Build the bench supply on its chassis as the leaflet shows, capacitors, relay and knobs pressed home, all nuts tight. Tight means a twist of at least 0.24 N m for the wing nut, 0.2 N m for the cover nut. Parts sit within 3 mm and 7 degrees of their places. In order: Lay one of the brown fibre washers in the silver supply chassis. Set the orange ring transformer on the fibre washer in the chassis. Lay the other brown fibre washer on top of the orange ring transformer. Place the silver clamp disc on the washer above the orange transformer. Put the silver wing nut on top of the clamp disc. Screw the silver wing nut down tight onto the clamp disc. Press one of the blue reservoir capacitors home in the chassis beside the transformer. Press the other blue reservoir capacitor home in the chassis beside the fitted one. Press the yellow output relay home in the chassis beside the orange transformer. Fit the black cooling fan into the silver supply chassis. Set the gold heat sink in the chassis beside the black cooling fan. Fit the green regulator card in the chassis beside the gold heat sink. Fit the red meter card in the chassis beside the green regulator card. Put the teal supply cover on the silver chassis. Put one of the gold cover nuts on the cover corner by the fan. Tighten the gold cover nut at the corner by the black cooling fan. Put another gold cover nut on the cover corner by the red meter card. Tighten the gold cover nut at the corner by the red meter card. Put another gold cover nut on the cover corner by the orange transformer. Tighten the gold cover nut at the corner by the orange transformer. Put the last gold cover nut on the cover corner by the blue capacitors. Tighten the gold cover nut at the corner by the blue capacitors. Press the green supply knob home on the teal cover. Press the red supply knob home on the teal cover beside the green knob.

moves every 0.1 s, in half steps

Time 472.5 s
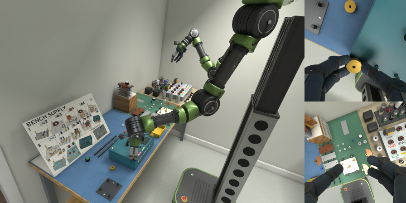C527 R551578593468593520565506576042t500470645i512529647m488529646e628586553 L492665412499600496518504598016t500517645i512483647m488484647e570585423

L506498501501650498500
L507498499499650497500
L507498499499650497500
L507498499499650497500
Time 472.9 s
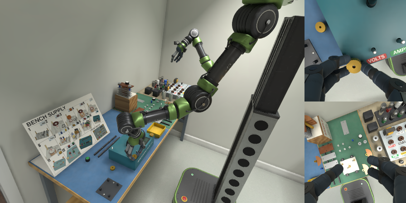C527 R551578593468593520565506576042t500470645i512529647m488529646e628586553 L493665412496600498585504553016t500517645i512483647m488484647e560580423

L506498497499650497500
L506498497498652499500
L505498496498652499500
L503498495498652499500
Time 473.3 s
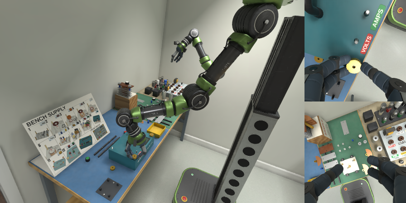C527 R551578593468593520565506576042t500470645i512529647m488529646e628586553 L493665411496600501599504483016t500517645i512484647m488484647e559580427

L502498497497652501500
L500498496497652501500
L500500496496652502500
L499498497496652502500
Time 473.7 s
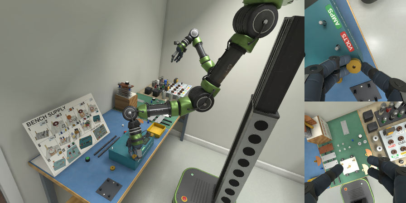C527 R551578593468593520565506576042t500470645i512529647m488529646e628586553 L493665411499600505545505411016t500517645i512484647m488484647e567584431

L499498497496652502500m500509496
L497498498496652502500
L497500498496652502500
L497498501498650503500
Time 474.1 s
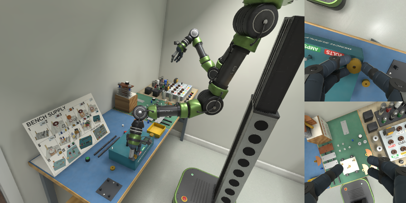C527 R551578593468593519565506576042t500470645i512529647m488529646e628586553 L492665411503600504464505407015t500517645i512484646m488485646e580588432

L497498501498646503500
L499500502497626505500
L500500500499602506500i500509497m500507498
L500500500499566506500
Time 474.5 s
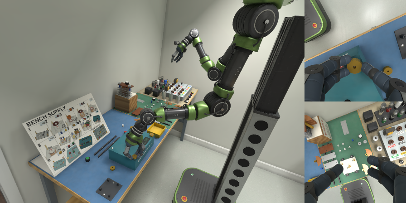C527 R551578593468593520565506576042t500470645i512529647m488529646e628586553 L492665411504600502417504445015t500518645i512485646m488485646e588590432

hold
hold
hold
hold
hold
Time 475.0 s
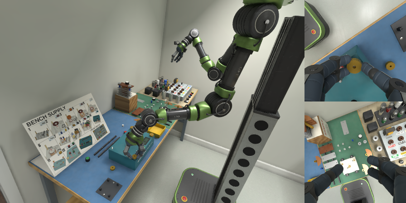C527 R551578593468593519565506576042t500470645i512529647m488529646e628586553 L492665411503600501409503458015t500517645i512485646m488485646e590590432

Lt500495498i500505498m500504498
Lt500499500i500501500m500501500
Lt500501500i500499500m500499500
Lt500503500i500498500m500497500
Lt500504500i500497500m500496500
Lt500504500i500496500m500496500
Lt500502500
Lm500497500
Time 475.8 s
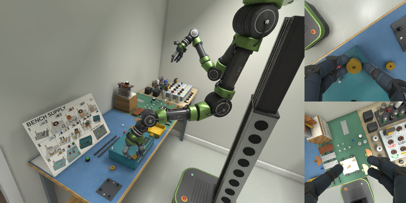C527 R551578593468593519565506576042t500470645i512529647m488529646e628586553 L492665411503600501409503458026t500522645i512479647m488480647e590590432

L502494501
L503486499500502500500i500499500
L503478499500490500500t500501500
L503472499500468500500
